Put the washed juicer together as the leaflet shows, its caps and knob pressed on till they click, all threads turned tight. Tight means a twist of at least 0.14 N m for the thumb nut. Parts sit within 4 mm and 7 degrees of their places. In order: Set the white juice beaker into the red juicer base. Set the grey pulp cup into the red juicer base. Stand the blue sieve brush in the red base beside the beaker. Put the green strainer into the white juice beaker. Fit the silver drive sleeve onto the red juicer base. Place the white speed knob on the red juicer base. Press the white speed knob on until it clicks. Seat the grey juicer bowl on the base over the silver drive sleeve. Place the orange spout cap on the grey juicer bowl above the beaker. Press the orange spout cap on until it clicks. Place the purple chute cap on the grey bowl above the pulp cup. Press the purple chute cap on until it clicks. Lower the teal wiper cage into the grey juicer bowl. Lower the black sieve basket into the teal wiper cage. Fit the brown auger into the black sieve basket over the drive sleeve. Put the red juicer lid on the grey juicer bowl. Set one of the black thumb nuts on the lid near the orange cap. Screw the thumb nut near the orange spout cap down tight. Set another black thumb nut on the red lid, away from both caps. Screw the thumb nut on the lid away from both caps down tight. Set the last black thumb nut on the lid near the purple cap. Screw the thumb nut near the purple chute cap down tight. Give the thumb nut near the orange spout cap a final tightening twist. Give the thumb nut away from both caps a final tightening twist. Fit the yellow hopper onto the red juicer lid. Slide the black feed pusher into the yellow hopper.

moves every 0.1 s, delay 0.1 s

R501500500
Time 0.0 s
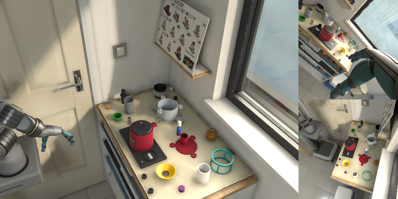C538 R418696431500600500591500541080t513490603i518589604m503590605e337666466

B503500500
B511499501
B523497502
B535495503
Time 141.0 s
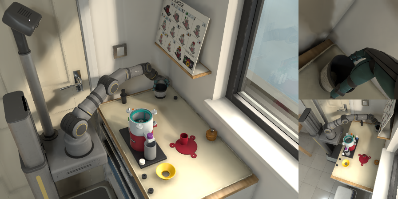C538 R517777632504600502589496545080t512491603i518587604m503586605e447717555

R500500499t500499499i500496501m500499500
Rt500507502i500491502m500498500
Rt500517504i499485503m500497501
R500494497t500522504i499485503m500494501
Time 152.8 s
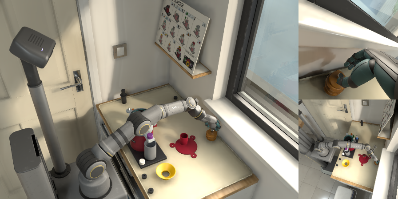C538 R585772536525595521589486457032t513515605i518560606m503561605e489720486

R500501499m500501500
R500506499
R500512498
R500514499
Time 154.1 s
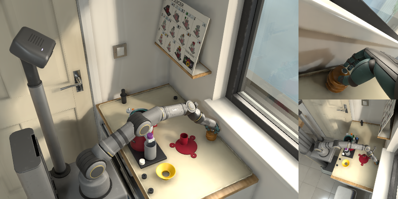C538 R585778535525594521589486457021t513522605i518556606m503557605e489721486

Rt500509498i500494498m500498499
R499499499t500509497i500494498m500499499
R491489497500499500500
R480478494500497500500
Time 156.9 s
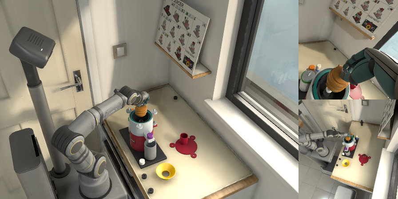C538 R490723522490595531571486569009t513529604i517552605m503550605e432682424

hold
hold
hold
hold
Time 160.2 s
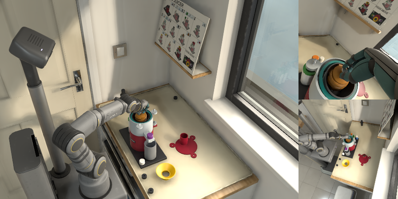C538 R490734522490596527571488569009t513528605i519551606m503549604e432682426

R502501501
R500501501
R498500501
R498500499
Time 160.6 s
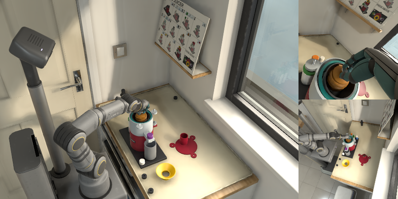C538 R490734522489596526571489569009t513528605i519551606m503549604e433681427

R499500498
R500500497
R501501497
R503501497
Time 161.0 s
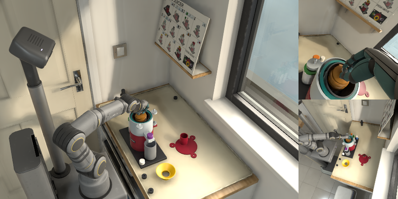C538 R490734522489596527571489569009t513528605i519551606m503549604e433681426

R504501498
R504501500t503509497
R503501502
R502501503
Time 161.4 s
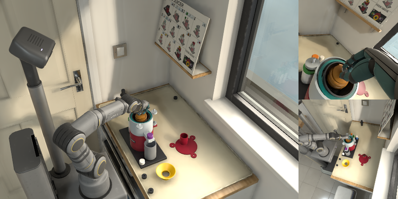C538 R490734521489596527571489569009t514528605i519551606m503549604e433682426

R501501502
R499501500
R499502499
R500503499
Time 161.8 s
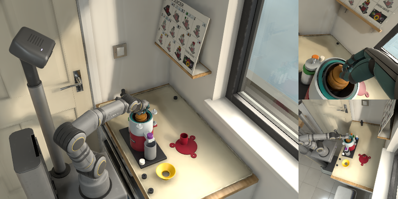C538 R490734522489596527571489569009t514529605i519551606m503549604e433681427

hold
R501503500
hold
hold
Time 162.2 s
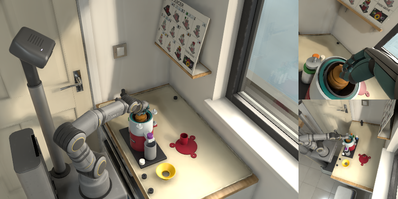C538 R490736522489596526571489569009t514529604i519551606m503549604e433681427

hold
R501505500
R501510500
R501514500
R501512499
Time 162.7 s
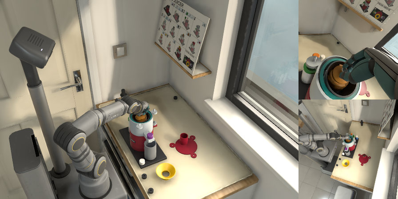C538 R490737522489596526571489569009t514529604i519551606m503549604e433681427

R501508499
hold
hold
hold
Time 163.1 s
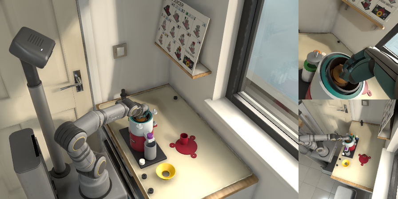C538 R490740522489596527571489569009t514529604i519551606m503549604e434681427

R500494501498500500500t503513495i498487495m501498499
R501487501496500500500t503515494i498486494
R501481501t503516494i499485494m500496499
R501480501m500497499
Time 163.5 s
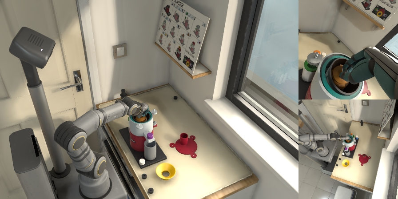C538 R490739522489596525571490569008t514529604i517551605m504549604e433681428

R500485503t502517494
R500492505
R500498505
R500499504
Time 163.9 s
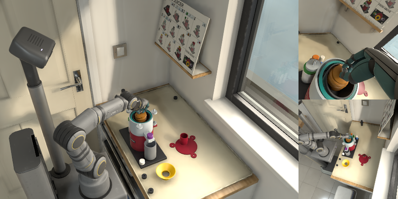C538 R490733523489597523571491570008t514529604i519550605m503548604e433681429

R500499503
R500499502
hold
R501500501
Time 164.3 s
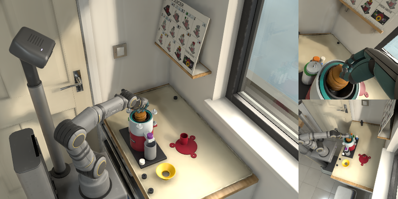C538 R489733524489597523571491570008t514529604i519550605m503548604e433680430

hold
hold
hold
R502499494
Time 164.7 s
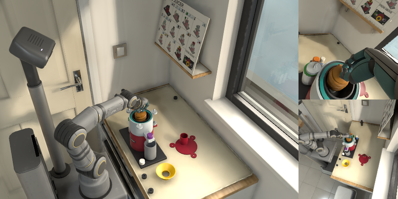C538 R490733524489597523571491570008t514529604i519550605m503548604e433680430

R503499490
R503499491
hold
hold
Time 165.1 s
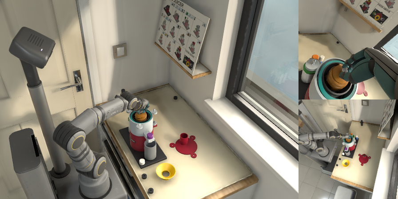C538 R490733522489597523571491570008t514529604i519550605m503548604e433681428

hold
R501501499499500498500
R501503499498500498500
R501505500498500498500
R501506500
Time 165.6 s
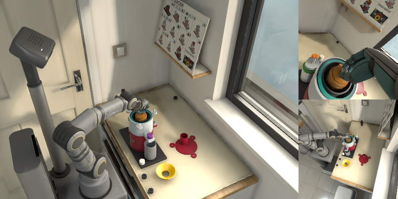C538 R490734522491597522571491570008t514529604i519550605m503548604e432681428

R501505500
hold
hold
hold
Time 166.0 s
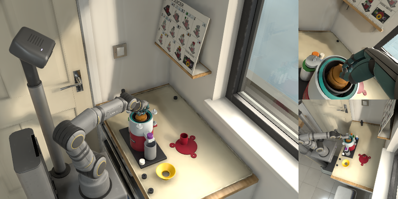C538 R490736522492597521571491570008t514529604i519550605m503548604e432681429

R501505500
R501510500
R501513500
R501512499i497485494m500498500
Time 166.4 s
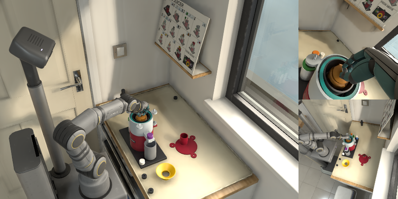C538 R490737522492597521571491570008t514529604i519550605m503548604e432681429

R501508499
hold
hold
hold
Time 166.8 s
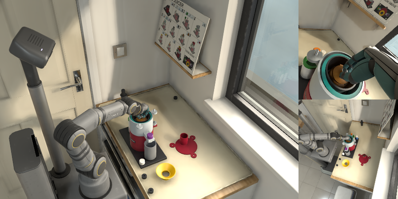C538 R490741522492597521571491570008t514529604i517551605m503548604e433680429

R501501500t502513496i500488496m500499499
R501502500t501504499i500496499m500499500
Rt500499500i500501500m500501500
Rt500499500m500502500
Rt500498500i500502500m500503500
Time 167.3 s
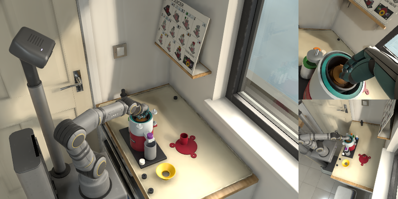C538 R490741522492597521571491570010t514527605i517552606m503548604e433680430

R501498500t500498500i500502500m500503501
R502486500t500494500i500506500m500507501
R507472501499499500500t499493500i500507500m500508501
R521466503497499499500t499495500i501505500m500507500
R537470506494499497500i501502500
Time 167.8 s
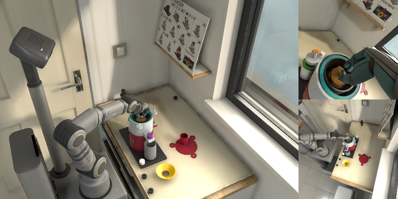C538 R491737522492597521571491570021t514522605i517557606m503555605e433680429

R550485510492499497500
R556501512492499497500
R557514511493499497500
R556522509494500497500
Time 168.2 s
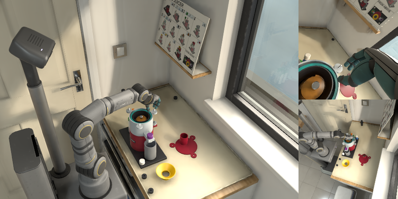C538 R506730524494599512570495572026t513520605i518559606m503559605e440678441

R554527505495500497500
R553531503496500497500
R551535501497500498500
R547539499497500498500
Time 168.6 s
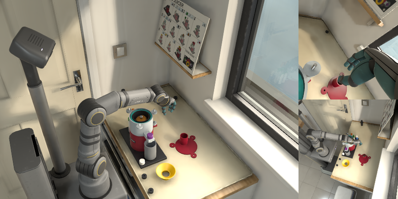C538 R526739527497600505569498572026t513520605i518559606m503559605e449679458

R542544498497500498500
R536548498498500498500
R528552498498500499500
R520553498499500499500e525518518
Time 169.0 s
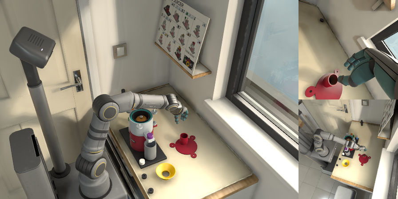C538 R541754527499600501569500573026t513520605i518559606m503559605e460684470

R512546499
R506535499
R502520499
hold
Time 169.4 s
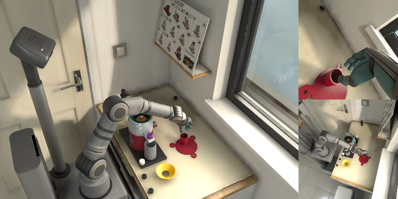C538 R547771527500600500569500573026t513520605i518559606m503559605e468690475

hold
hold
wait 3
R499500500
hold
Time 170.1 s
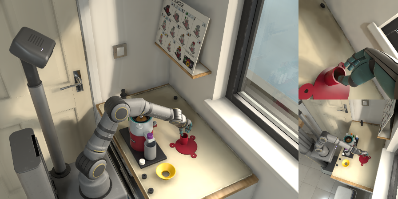C538 R547773527500600500569500573026t513520605i518559606m503559605e468690475

hold
hold
R501501499t500498500i500501500m500502501
R501504499t500492500i500507500m500508501
R501506499t500487500i500512500m500513500
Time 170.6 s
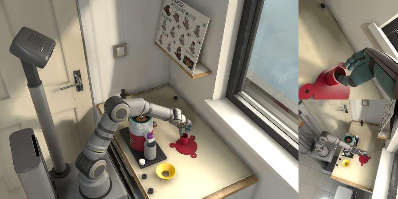C538 R547774527500600500569500573028t513519605i518560606m503559605e468690475

R500507499t500486500i500514500m500514500
R500506499
R501506499
R501506499
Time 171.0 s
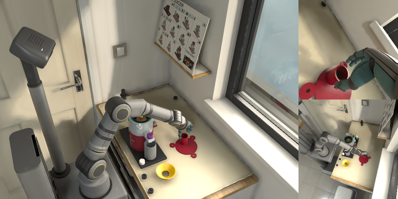C538 R547776526500600500569500573056t513505605i518574606m503574606e469691475

R501507500
R500512500
R500515499
R500513499
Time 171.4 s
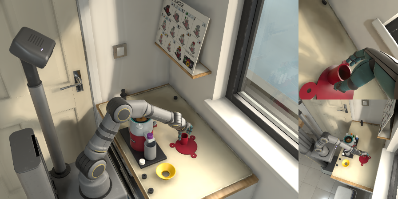C538 R547780526500600500569500573058t513504605i518575606m503575606e471692476

hold
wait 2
R501500499t500502500i500499500m500497500
R501501499t500508500i500493500m500492500
Rt500511500i500490500m500488500
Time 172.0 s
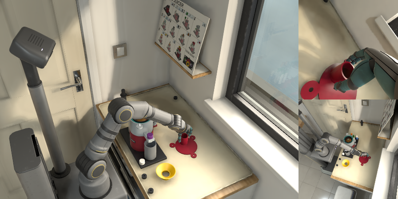C538 R547782526500600500569500573056t513505605i518574606m503573606e472693476

Rt500511500i500490500m500488500
Rt500510500i500489500m500487500
R500497499t500497500i500487500m500493500
R499484499500499500500t500505499i500495499m501497499
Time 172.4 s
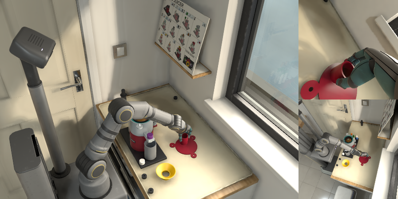C538 R547782526500600500569500573037t513513605i518564606m503562607e472693476

R497467498500497500500t501522495i499489497m501495497
R493451497500492500500t503538488i499485494m501493496
R488443495500487500500t503531492i499486496
R483440493500481500500t503531490i499481494m500489496
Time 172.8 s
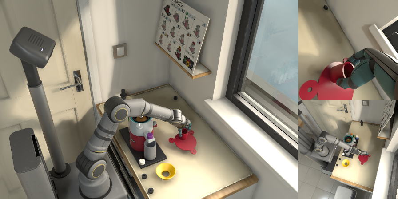C538 R545771526500600500564500577035t513514604i518563605m503562606e469689474

R479440492500477500500t503533489i499478493m500487495
R476441491500474500500t504535487i499477492m500486495
R474442491499473500500i499477493
R472445491499472501500m501487496
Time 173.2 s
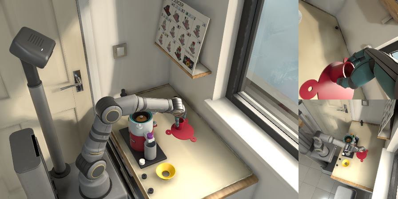C538 R537749523501600500540499591035t513515604i518562605m502562605e462683466

R470448492500471501500
R467451493500471501500
R464454494500471500500
R461457496500471500500
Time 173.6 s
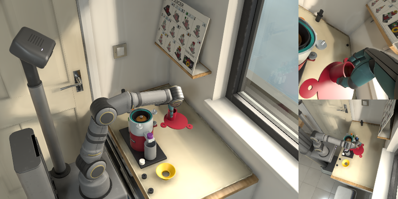C538 R528733520500600500511500599035t513515604i517563605m502562605e458681460

R458460498500471501500
R455466499500471501500
R451471501500471501500
R446481502500470501500
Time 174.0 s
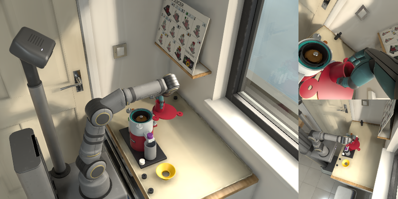C538 R511718519501600500472500596035t514515604i517563605m502562605e454679458

R444491502500470501500
R445504501500471501500t502534488
R451515500500473501500
R464524499500479501500
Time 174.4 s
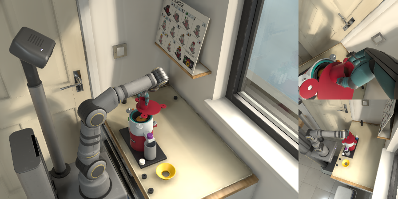C538 R491715520500600500440500580035t513515604i517563605m502562605e448678455

R479527499500486500500
R491520499
hold
hold
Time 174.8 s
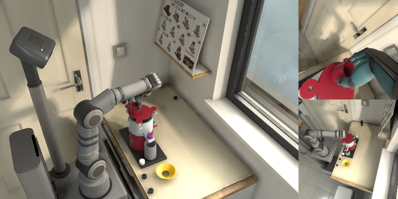C538 R484723519500600500428500569035t513515604i517563605m502562605e445678453

hold
hold
hold
hold
R502500500
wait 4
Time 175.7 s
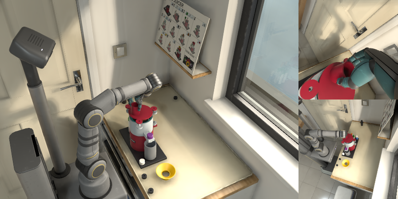C538 R484724519500600500427500569035t513515604i517563605m502562605e445678453

R500501499503500498500
R499503498506501495500
R499507498
R500509498503501497500
R501507499501500499500
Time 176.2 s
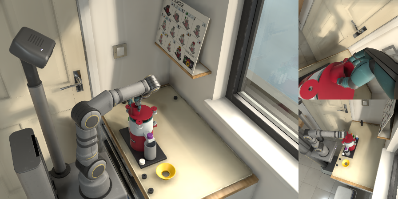C538 R483725519504600504428500569035t513515604i517563605m502562605e443677451

hold
hold
hold
R501504500
R501508500
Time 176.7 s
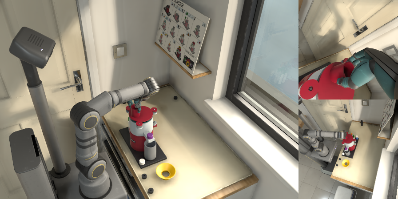C538 R483727519505600506428500569035t513515604i517563605m502562605e442677450

R501508500
hold
R500500499
hold
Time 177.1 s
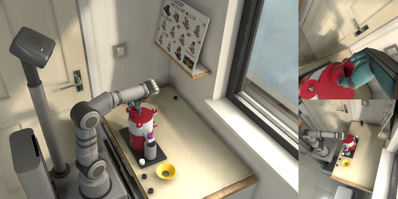C538 R484729519505600506428500569035t513515604i517563605m502562605e443677450

Rt502534488
R501500499t501527492i500482495m501490497
R501501500t500509498i500494499m501497499
R501502500t500499500i500501500m500501500
Rt500499500
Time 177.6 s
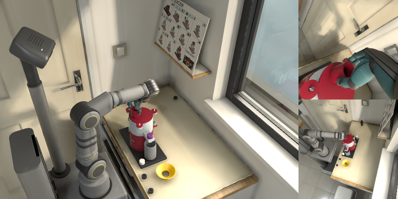C538 R483730519505600506428500569036t513514604i518563605m502562605e443677450

Rt500499500i500502500m500502500
Rt500499500i500502500m500502500
R501497499t500495500i500506500m500506500
R501484499t500491500i500510500m500509500
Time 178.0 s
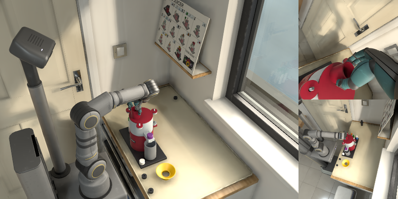C538 R483730519505600506428500569041t513511604i518566605m502565605e443677450

R502471496500501500500t500494500i500507500m501507500
R509468483500506501500t500497500i500503500
R517476467499512501500
R524493455498515502500t500501500
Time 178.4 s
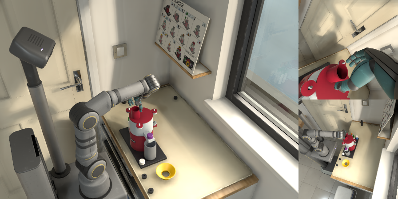C538 R484722518505600506429500571055t512505604i518573605m503572605e442677449

R526510450498516502500
R524523450498515502500
R522530451499514502500e494501488
R518534452499512502500
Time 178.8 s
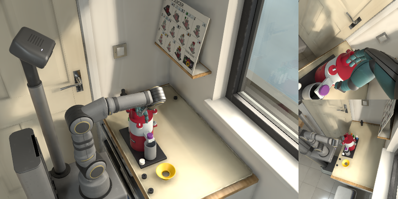C538 R493723501504600503444500583054t512506604i518573605m503572605e438677445

R516537453499510502500
R513539454498509501500
R511540454498508501500
R508540455499507501500
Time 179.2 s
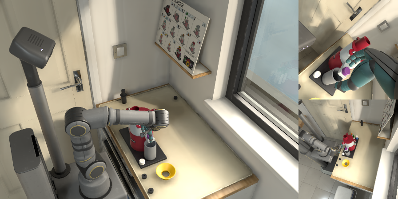C538 R499738482502600502458499591054t512506604i518573605m503572605e437678442

R507541455499506501500
R506542456499506500500
R505543457499505500500
R503545459499505500500
